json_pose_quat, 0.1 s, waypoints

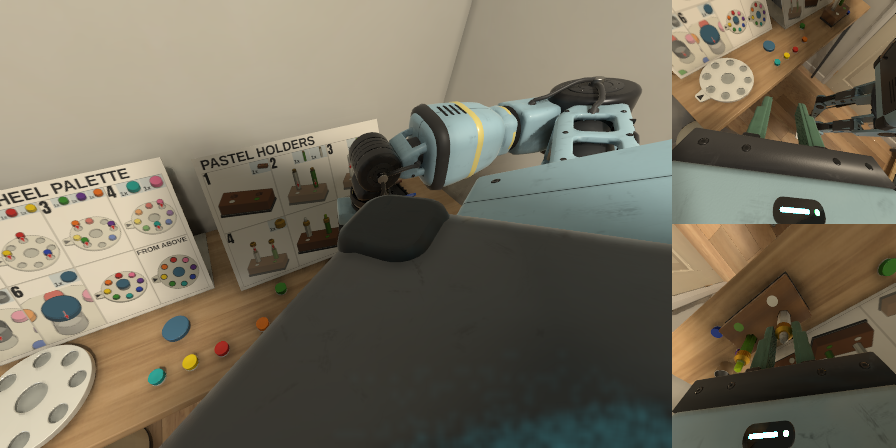R 283 -391 109, 1 -1 -100, 77 64 0, 23. L 412 296 249, 7 -77 -63, -99 -10 2, 34. Base. Head -54 46. Camera 123 -66 544, 41 -57 -72, -81 -58 0
{"right": {"position": [0.283, -0.391, 0.109], "rotation": [0.004, 0.423, 0.906, -0.001], "gripper": 0.023}, "left": {"position": [0.412, 0.296, 0.249], "rotation": [0.292, 0.675, -0.602, 0.311], "gripper": 0.034}, "base": [0.000, 0.000, 0.000], "head": [-0.950, 0.800]}

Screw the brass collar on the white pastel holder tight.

{"right": {"position": [0.284, -0.390, 0.109], "rotation": [0.004, 0.571, 0.821, 0.000], "gripper": 0.000}, "left": {"position": [0.413, 0.295, 0.249], "rotation": [0.292, 0.671, -0.604, 0.316]}, "base": [0.000, 0.001, 0.000], "head": [-0.940, 0.799]}
